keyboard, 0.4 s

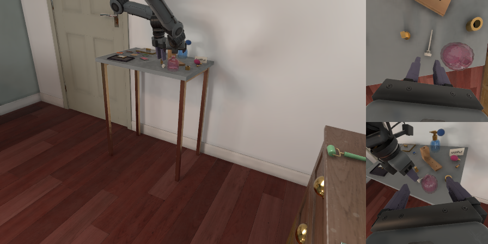R -31 303 1453, -6 47 88, 100 0 6, 94. L -107 378 1565, 13 98 12, 68 0 -73, 34. Base. Camera 1245, 3 46 89, 100 -6 0

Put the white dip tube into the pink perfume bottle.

R> f5 L> d1 f5
